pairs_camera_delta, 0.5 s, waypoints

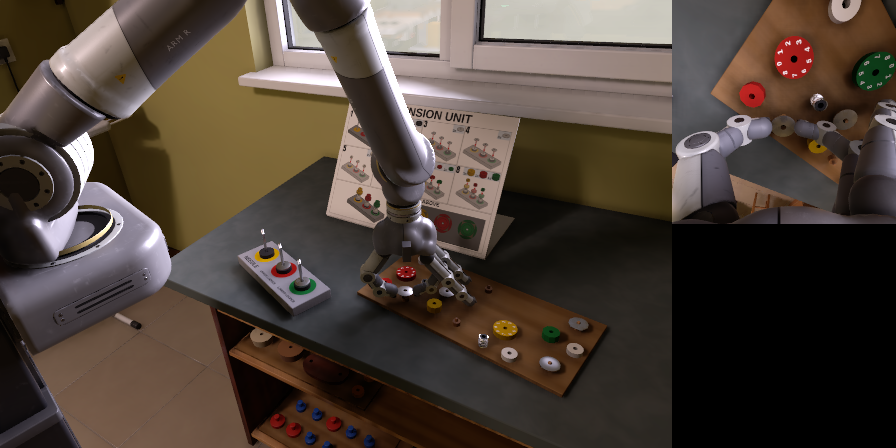R 134 134 967, 9 85 51, 99 -5 -9, 26, tips 0 -27 158, 30 117 164, 0 23 160, -30 115 165. Camera 1406, -9 -85 -51

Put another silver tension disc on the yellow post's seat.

position x=-76 y=-58 z=+13 rotation rx=-1.0 ry=-8.9 rz=-5.3 grip=-15 thumb thumb_x=+0 thumb_y=+1 thumb_z=+0 index index_x=+0 index_y=+0 index_z=+0 middle middle_x=+0 middle_y=-3 middle_z=-1 ring ring_x=+0 ring_y=+1 ring_z=-1
